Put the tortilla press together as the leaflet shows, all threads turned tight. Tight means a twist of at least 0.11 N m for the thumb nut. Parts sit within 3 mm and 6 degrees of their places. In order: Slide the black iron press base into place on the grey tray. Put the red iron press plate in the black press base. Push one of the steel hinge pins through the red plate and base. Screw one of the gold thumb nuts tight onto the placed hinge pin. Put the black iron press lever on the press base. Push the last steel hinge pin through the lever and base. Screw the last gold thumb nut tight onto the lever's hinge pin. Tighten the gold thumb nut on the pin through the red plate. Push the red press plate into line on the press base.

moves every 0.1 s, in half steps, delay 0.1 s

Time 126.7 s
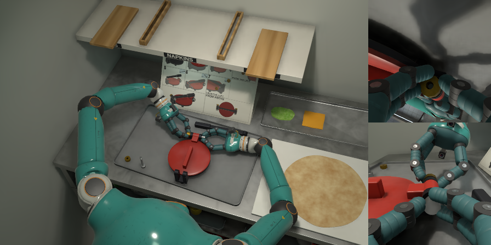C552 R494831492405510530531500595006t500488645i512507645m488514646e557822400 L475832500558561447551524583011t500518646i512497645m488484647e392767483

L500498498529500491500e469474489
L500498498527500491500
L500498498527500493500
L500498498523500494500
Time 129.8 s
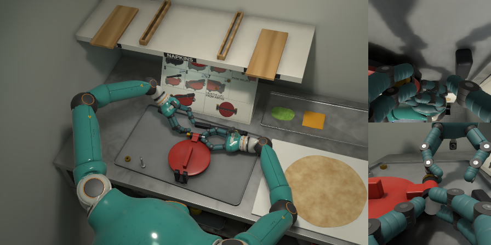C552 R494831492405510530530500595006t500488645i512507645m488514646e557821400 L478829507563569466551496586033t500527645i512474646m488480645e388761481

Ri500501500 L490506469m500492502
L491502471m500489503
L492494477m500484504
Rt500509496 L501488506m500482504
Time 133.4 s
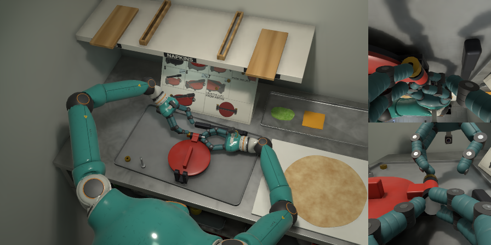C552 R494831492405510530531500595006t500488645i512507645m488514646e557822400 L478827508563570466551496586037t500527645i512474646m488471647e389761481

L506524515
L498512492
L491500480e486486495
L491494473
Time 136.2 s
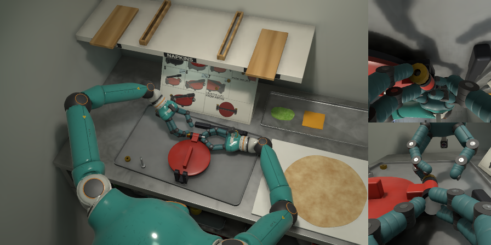C552 R494831492405510530530500595006t500488645i512507645m488514646e557822400 L476828502563570466551496586035t500527645i512474646m488475646e384759480

L511482536m500496501
L515502546m500503499
L513522538m500505499
L506524515
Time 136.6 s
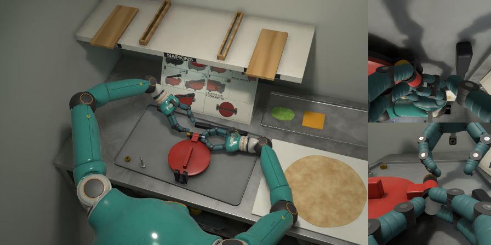C552 R494831492405510530531500595006t500488645i512507645m488514646e557822400 L479828510563570465551496586037t500527645i512474646m488472646e391762482

L498514492m500502500
L493500479
L491492473
L492496469m500494502
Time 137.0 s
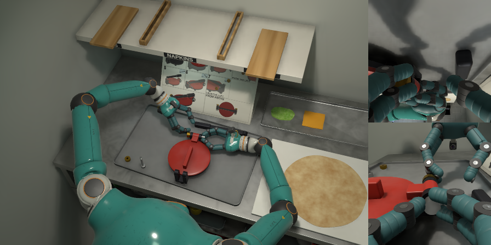C552 R494831492405510530530500595006t500488645i512507645m488514646e557822400 L478829508563570466551495586032t500527645i512474646m488481645e388762481

L492504467m500491502
L491502471m500489503
L493494479m500484504
L501488506m500483504
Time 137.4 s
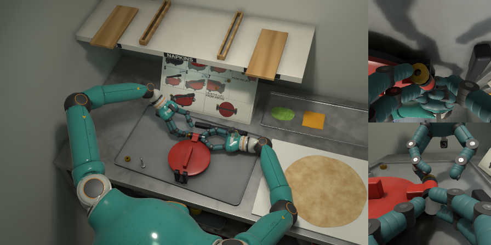C552 R494831492405510530530500595006t500488645i512507645m488514646e557822400 L476828502563570466551496586035t500527645i512474646m488475646e384760480

L513482536m500497501
L515502546m500503499e540508511
L513522538m500505499e538516511
L506524515e516516506
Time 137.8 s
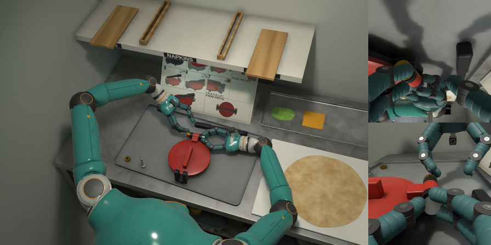C552 R494831492405510530530500595006t500488645i512507645m488514646e557821400 L479828510563570466551496586037t500527645i512474646m488472647e391762482

L498516492m500502500
Rt500510496 L493498481
Rt500509496 L492492475
L495494481m500495501
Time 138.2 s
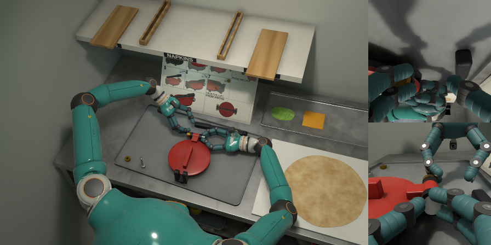C552 R494831492405510530530500595006t500488645i512507645m488514646e557822400 L478829508563569466551496586033t500527645i512474646m488480645e388761481

Lm500493502
Lm500492502
L500502498m500491502
L499502496m500490502
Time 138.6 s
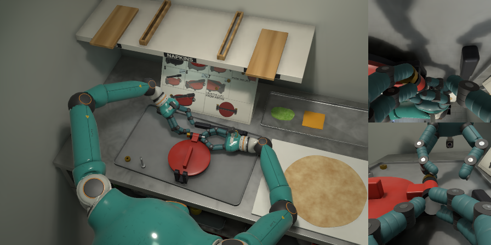C552 R494831492405510530530500595006t500488645i512507645m488514646e557822400 L477828507563569466551496586033t500527645i512474646m488479645e388761481

L497506486m500489502
L492510475m500488502
L491502471m500486503
L492494477m500482505
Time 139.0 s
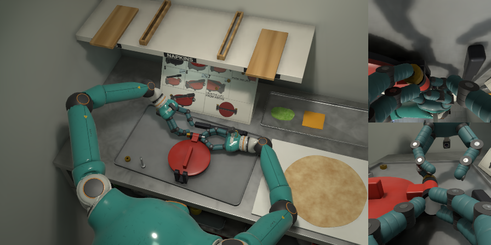C552 R494831492405510530530500595006t500488645i512507645m488514646e557822400 L476828503563569466551496586034t500527645i512474646m488478645e385760480

L504486507m500488503
L513482536m500502500
L515504544m500507498
L511522538
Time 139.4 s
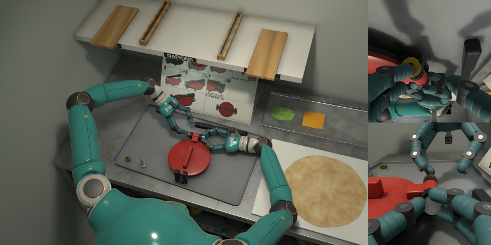C552 R494831492405510530531500595006t500487645i512507645m488514646e557822400 L478827508563570466551496586038t500527645i512474646m488470647e389761481

L504524516m500504499
L498514492m500502500
L493500481
L491494473
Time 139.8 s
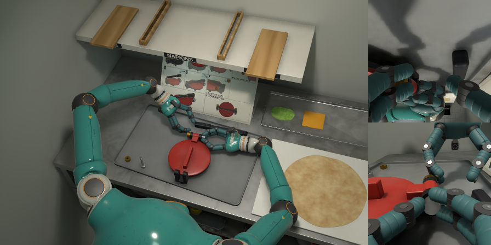C552 R494831492405510530531500595006t500487645i512507645m488514646e557822400 L478829509563570466551496586034t500527645i512474646m488478645e389763482

L493498471
Rt500512495i500498499m500485493 L492504469m500493502
Rt500514494i500497499m500484493 L493500471m500490503e488482493
Rt500516493i500496498m500483492 L495494479m500486504e490486494
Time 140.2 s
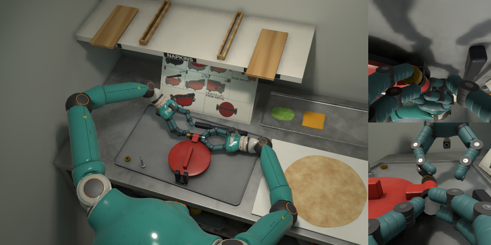C552 R494831492405510530530500595006t500487645i512506645m488513646e557822400 L476828503563569466551495586031t500527645i512474646m488484644e385760480

L503488505m500484504e506494501
L511484536m500495501
Ri500497499 L515500546m500501499
L513522538m500504499
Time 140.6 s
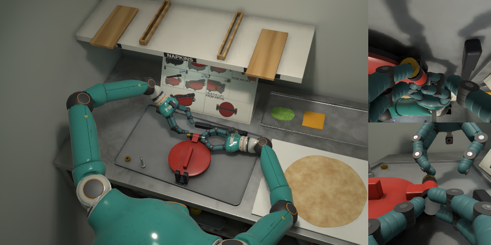C552 R494831492405510530530500595005t500487645i512506645m488513646e557822400 L478826508563570466551496586038t500527645i512474646m488470647e389760481

L504526516
L499514494
L493500481
L492492475
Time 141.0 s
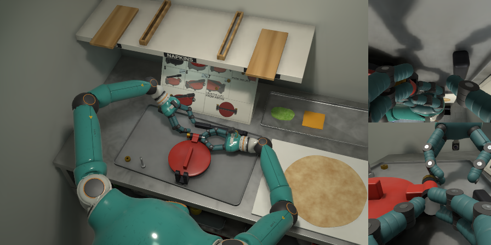C552 R494831492405510530530500595005t500487645i512506645m488513646e557822400 L478830509563570466551496586034t500527645i512474646m488477646e389762482

L491496471m500497501
L491504471m500494502
L492502475m500492502
L493494481m500487504
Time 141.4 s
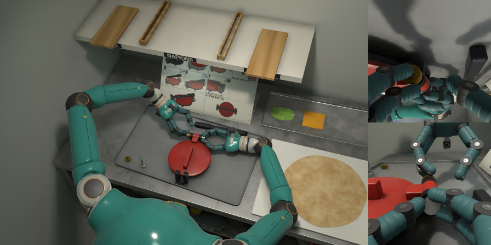C552 R494831492405510530530500595005t500487645i512506645m488513646e557822400 L476828503564569466551495586031t500527645i512474646m488484644e385760480

L503488505m500484504
L512484534m500493502
L515502546m500500499
L512524540m500504499
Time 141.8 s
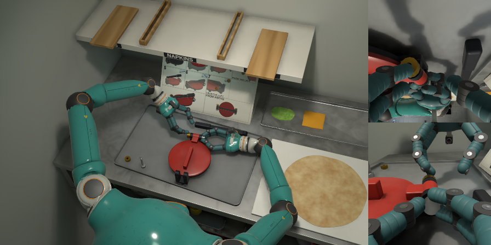C552 R494831492405510530530500595005t500487645i512506645m488513646e557822400 L478827508563570466551496586037t500527645i512474646m488470647e389761481

L504526517
Rt500514494 L499514494
L498506490
hold
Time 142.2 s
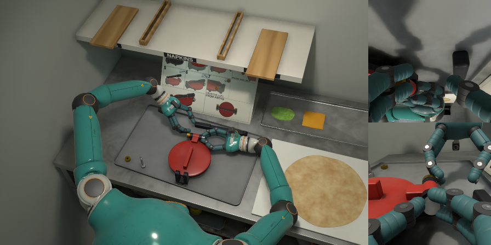C552 R494831492405510530530500595005t500487645i512506645m488513646e557822400 L478830509563570466551496586035t500527645i512474646m488476646e390763482

hold
L500502500m500498501
L500500498m500497501
L498496490
L493490479m500496501
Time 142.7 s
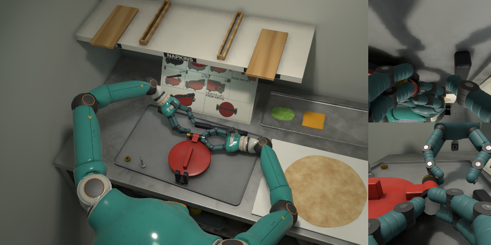C552 R494831492405510530530500595006t500487645i512506645m488513646e557822400 L478830509563570466551496586034t500527645i512474646m488477646e389763482

L491494473m500494501e482484492
L490504469m500491502e484488494
L491502473m500490502e484490494
Ri500498500m500484493 L495494479m500485504e488490495
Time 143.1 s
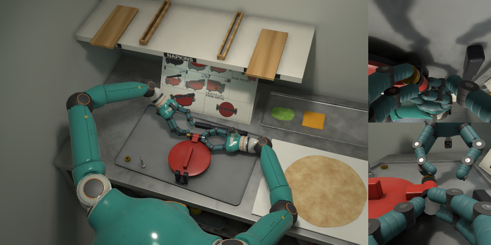C552 R494831492405510530530500595005t500487645i512506645m488513646e557822400 L477828504564569466551495586031t500527645i512474646m488484643e385760480

L503486505m500482504e506494501
L511484536m500493501
L515502546m500502499
L514522540m500506499
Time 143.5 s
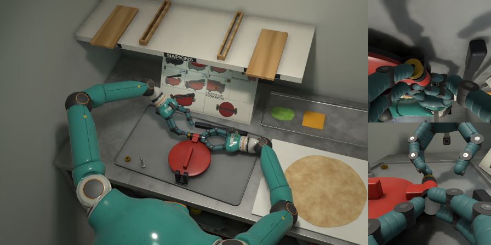C552 R494831492405510530530500595006t500487645i512506645m488513646e557822400 L478826507563570466551496586039t500527645i512474646m488468647e389761481

L504524517
L496514493
Rt500513494i500500499m500485493 L493500479
L492492475
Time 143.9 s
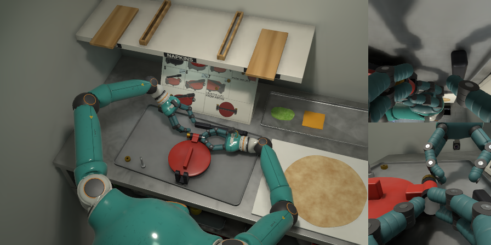C552 R494831492405510530530500595006t500487645i512506645m488513646e557822400 L478830509563570466551496586035t500527645i512474646m488476646e389762482

Rm500485494 L491498473
Rt500514494i500499500m500484493 L491504471m500494502
Rt500515493i500497499m500483492 L491502473m500491503
Rt500516493 L495494481m500487504
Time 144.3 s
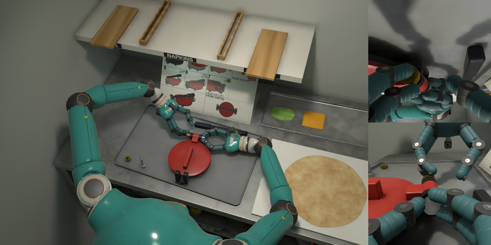C552 R494831492405510530530500595006t500487645i512507645m488513646e557822400 L477828504564569466551495586031t500527645i512474646m488484643e385760480

L503486505m500484504
L512484534m500492501
L515502546m500500499
L512524540m500503499
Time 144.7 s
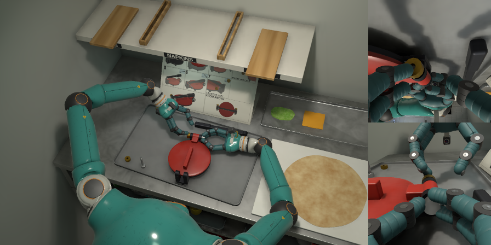C552 R494831492405510530530500595005t500488645i512506645m488513646e557822400 L478826507563570466551496586038t500527645i512474646m488470647e389761481

L504526517e522510507
Rt500514494i500498500m500483493 L499514494m500502500e500496498
L495498481
L490494476
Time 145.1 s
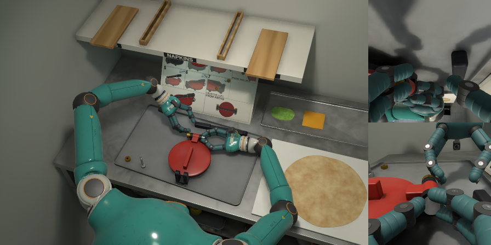C552 R494831492405510530530500595006t500487645i512506645m488513646e557822400 L478830509563570466551496586035t500527645i512474646m488475646e390762482

L491496471
Rt500514494i500499500m500485493 L490504469
Rt500513494i500501500 L491506473m500491502
L492504475m500487504
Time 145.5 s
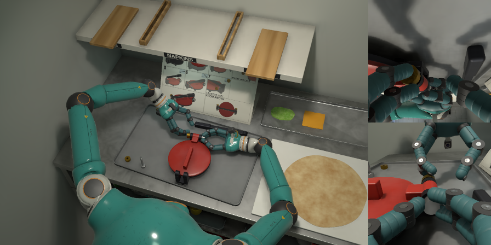C552 R494831492405510530530500595006t500487645i512506645m488513646e557822400 L477828504564569466551495586031t500527645i512474646m488484643e385760480

Rt500512495m500486494 Lm500483505
Lm500486504
Rt500513494m500485493 L500500500m500499500
Lm500504499
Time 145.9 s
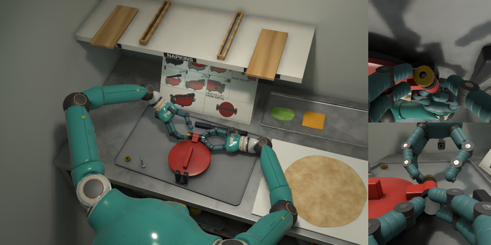C552 R494831492405510530530500595006t500487645i512507645m488513646e557822400 L476829501563570466551496586038t500527645i512474646m488469648e384759480

hold
L502496500500498500500
L504490501
L509484518
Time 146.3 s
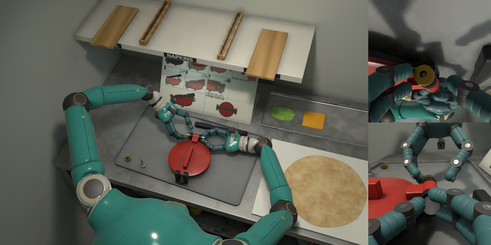C552 R494831492405510530530500595006t500487645i512507645m488513646e557822400 L476828501563570466551496586036t500527645i512474646m488473647e384759479

L513484538
L513504544
L511524538
L504524516
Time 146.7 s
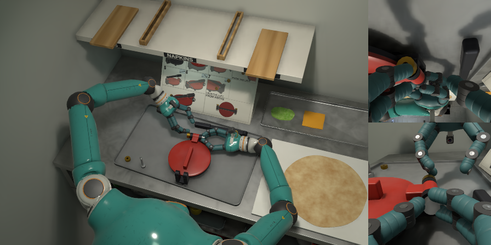C552 R494831492405510530530500595006t500487645i512507645m488513646e557822400 L478827508563570466551496586036t500527645i512474646m488473647e390762482

L499514494
L493500481
Rt500514494i500499500 L491494473
L493498471m500495501
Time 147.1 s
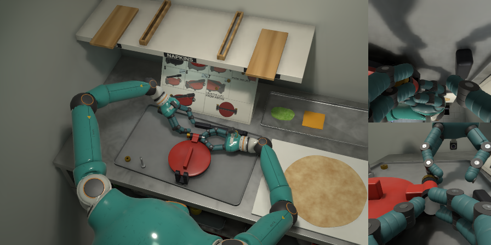C552 R494831492405510530530500595006t500487645i512507645m488513646e557822400 L478829507564569466550495586033t500527645i512474646m488479645e387761481

L492506469m500493501
L491502471m500490502
L493494479m500486504
L502486508500500502500m500485504e508490500
